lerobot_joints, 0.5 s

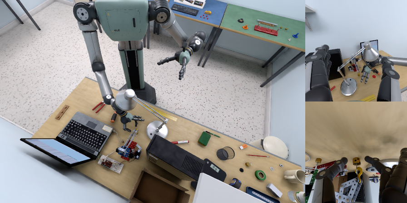R joints 23 2 -22 68 -32 -52 -75, 648 -9 28, 42 34 -84, -63 78 0, 43, tips 0 -31 145, 23 102 129, 0 29 147, -23 98 133. L joints -6 38 39 136 -63 12 152, 482 247 494, 67 -74 -7, -74 -66 -13, 126, tips 0 76 145, 23 -74 147, 0 -74 147, -23 -74 147. Torso joints 822. Base. Camera 997 87 1073, -48 7 -88, 9 100 3
{"right_j1.pos": 23.0, "right_j2.pos": 2.0, "right_j3.pos": -21.6, "right_j4.pos": 68.4, "right_j5.pos": -31.9, "right_j6.pos": -52.3, "right_j7.pos": -75.3, "right_grip.pos": 34, "right_thumb_x.pos": 0.0, "right_thumb_y.pos": -31.0, "right_thumb_z.pos": 144.8, "right_index_x.pos": 23.0, "right_index_y.pos": 102.3, "right_index_z.pos": 129.2, "right_middle_x.pos": 0.0, "right_middle_y.pos": 29.3, "right_middle_z.pos": 146.5, "right_ring_x.pos": -23.0, "right_ring_y.pos": 98.0, "right_ring_z.pos": 133.2, "left_j1.pos": -5.7, "left_j2.pos": 38.2, "left_j3.pos": 39.0, "left_j4.pos": 135.7, "left_j5.pos": -63.4, "left_j6.pos": 11.5, "left_j7.pos": 151.9, "left_grip.pos": 100, "left_thumb_x.pos": 0.0, "left_thumb_y.pos": 75.8, "left_thumb_z.pos": 144.9, "left_index_x.pos": 23.0, "left_index_y.pos": -74.1, "left_index_z.pos": 146.5, "left_middle_x.pos": 0.0, "left_middle_y.pos": -74.1, "left_middle_z.pos": 146.5, "left_ring_x.pos": -23.0, "left_ring_y.pos": -74.1, "left_ring_z.pos": 146.5, "t1.pos": 821.7, "forward.pos": 0.0, "left.pos": 0.0, "turn_left.pos": 0.0}

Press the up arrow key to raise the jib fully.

{"right_j1.pos": 8.0, "right_j2.pos": 9.1, "right_j3.pos": -13.4, "right_j4.pos": 93.6, "right_j5.pos": -39.9, "right_j6.pos": -58.1, "right_j7.pos": -70.1, "right_grip.pos": 34, "right_thumb_x.pos": 0.0, "right_thumb_y.pos": -31.2, "right_thumb_z.pos": 144.4, "right_index_x.pos": 23.0, "right_index_y.pos": 101.8, "right_index_z.pos": 129.4, "right_middle_x.pos": 0.0, "right_middle_y.pos": 29.4, "right_middle_z.pos": 146.4, "right_ring_x.pos": -23.0, "right_ring_y.pos": 102.0, "right_ring_z.pos": 129.2, "left_j1.pos": -5.7, "left_j2.pos": 38.2, "left_j3.pos": 38.9, "left_j4.pos": 135.6, "left_j5.pos": -63.4, "left_j6.pos": 11.5, "left_j7.pos": 151.8, "left_grip.pos": 100, "left_thumb_x.pos": 0.0, "left_thumb_y.pos": 75.8, "left_thumb_z.pos": 144.8, "left_index_x.pos": 23.0, "left_index_y.pos": -74.1, "left_index_z.pos": 146.5, "left_middle_x.pos": 0.0, "left_middle_y.pos": -74.1, "left_middle_z.pos": 146.5, "left_ring_x.pos": -23.0, "left_ring_y.pos": -74.1, "left_ring_z.pos": 146.5, "t1.pos": 821.8, "forward.pos": 0.0, "left.pos": -0.1, "turn_left.pos": 0.0}
